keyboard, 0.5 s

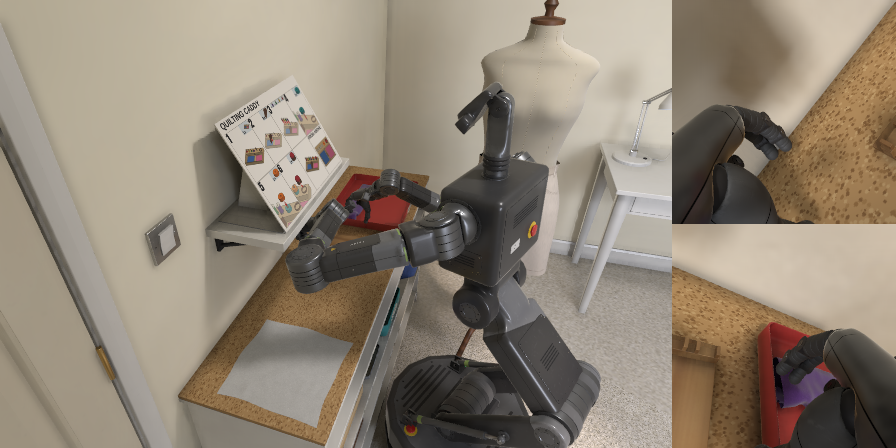R 56 892 1421, -11 99 9, -72 -14 68, 65, tips 15 7 124, 24 87 126, 7 86 126, -10 41 66, -22 39 59. L -111 891 1247, -10 99 9, 73 13 -67, 65, tips 15 -7 125, 24 -86 125, 6 -87 125, -10 -41 66, -21 -39 60. Base. Camera 961, -2 55 84, 100 3 0

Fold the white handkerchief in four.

R> a1 s1 L> a1 s1 B -60 103 7.7
